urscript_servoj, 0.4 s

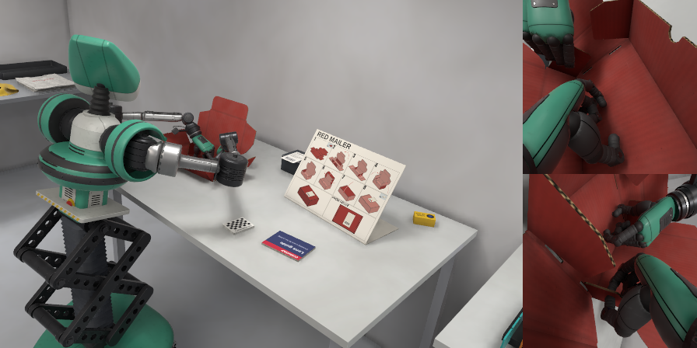R joints 85 48 -80 98 69 -41 -45, 633 -112 47, 62 -13 -77, 11 99 -8, 0, tips 17 36 106, 20 50 105, 6 46 63, -11 43 56, -22 42 51. L joints 87 26 -81 67 106 -62 -54, 597 35 -1, 1 0 -100, -8 100 0, 29, tips 15 -16 107, 16 -78 107, 6 -44 74, -10 -40 66, -21 -39 60. Torso joints 177. Base. Camera -775 -1328 858, 73 55 -42, 62 -78 6
servoj([1.4838, 0.8356, -1.4049, 1.7034, 1.2075, -0.7089, -0.7907]) # right
rq_move(255) # right
set_thumb([0.017, 0.036, 0.106]) # right
set_index([0.020, 0.050, 0.105]) # right
set_middle([0.006, 0.046, 0.063]) # right
set_ring([-0.011, 0.043, 0.056]) # right
set_little([-0.022, 0.042, 0.051]) # right
servoj([1.5146, 0.4617, -1.4162, 1.1619, 1.8458, -1.0809, -0.9489]) # left
rq_move(177) # left
set_thumb([0.015, -0.016, 0.107]) # left
set_index([0.016, -0.078, 0.107]) # left
set_middle([0.006, -0.044, 0.074]) # left
set_ring([-0.010, -0.040, 0.066]) # left
set_little([-0.021, -0.039, 0.060]) # left
set_torso([0.177])
set_base([0.000, 0.000, 0.0000])

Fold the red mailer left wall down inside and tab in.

servoj([1.4687, 0.8409, -1.4319, 1.7040, 1.1646, -0.6705, -0.7724]) # right
set_thumb([0.020, 0.056, 0.094]) # right
set_index([0.023, 0.035, 0.094]) # right
set_middle([0.006, 0.045, 0.063]) # right
set_little([-0.021, 0.041, 0.051]) # right
servoj([1.5033, 0.4398, -1.4330, 1.1226, 1.8336, -1.0836, -0.9585]) # left
rq_move(160) # left
set_thumb([0.017, -0.014, 0.107]) # left
set_index([0.013, -0.087, 0.112]) # left
set_torso([0.175])
set_base([0.000, 0.000, 0.0002])
